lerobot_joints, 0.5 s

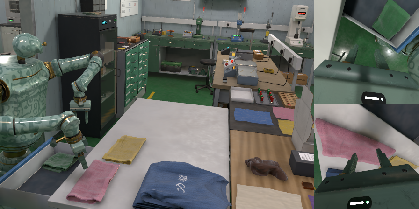R joints 92 57 -81 88 116 -90 17, 585 -323 896, 18 20 -96, -65 76 3, 57. L joints 120 30 -115 129 -111 81 -2, 377 105 890, 2 0 -100, -96 -28 -2, 48. Torso joints 250. Base. Camera 1112 -1409 1599, -18 92 -34, 98 21 5
{"right_j1.pos": 91.7, "right_j2.pos": 56.8, "right_j3.pos": -81.1, "right_j4.pos": 88.3, "right_j5.pos": 115.6, "right_j6.pos": -90.1, "right_j7.pos": 17.1, "right_grip.pos": 52, "left_j1.pos": 119.8, "left_j2.pos": 29.9, "left_j3.pos": -115.1, "left_j4.pos": 128.6, "left_j5.pos": -111.1, "left_j6.pos": 80.6, "left_j7.pos": -1.7, "left_grip.pos": 44, "t1.pos": 249.5, "forward.pos": 0.0, "left.pos": 0.0, "turn_left.pos": 0.0}

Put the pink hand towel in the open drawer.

{"right_j1.pos": 95.6, "right_j2.pos": 46.6, "right_j3.pos": -85.8, "right_j4.pos": 75.2, "right_j5.pos": 116.8, "right_j6.pos": -96.6, "right_j7.pos": 35.7, "right_grip.pos": 55, "left_j1.pos": 127.0, "left_j2.pos": 41.1, "left_j3.pos": -116.2, "left_j4.pos": 126.1, "left_j5.pos": -105.7, "left_j6.pos": 85.8, "left_j7.pos": -7.3, "left_grip.pos": 47, "t1.pos": 249.4, "forward.pos": 0.1, "left.pos": -0.1, "turn_left.pos": 0.0}
